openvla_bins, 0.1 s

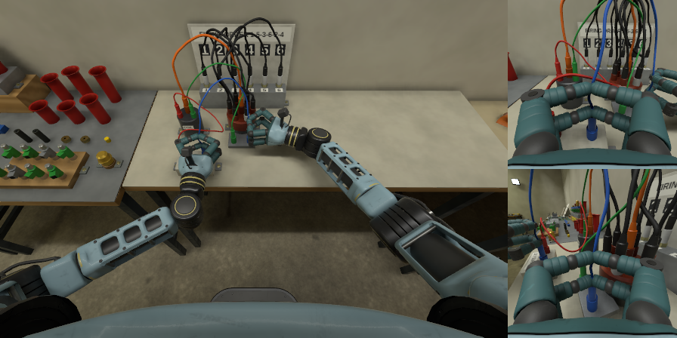R -28 -139 668, -94 -29 19, 35 -79 51, 0, tips 19 -4 109, 19 7 110, -19 5 110, -19 -6 109. L -146 -90 612, 1 -84 54, 100 0 -1, 0, tips 19 5 109, 19 -7 109, -19 -6 109, -19 5 109. Base. Head 0 57. Camera 575, 0 -55 -83

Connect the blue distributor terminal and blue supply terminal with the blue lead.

128 127 127 128 128 128 0 128 128 128 128 128 128 128 128 128 128 128 128 128 127 127 128 128 128 0 128 128 128 128 128 128 128 128 128 128 128 128 128 128 128 128 128
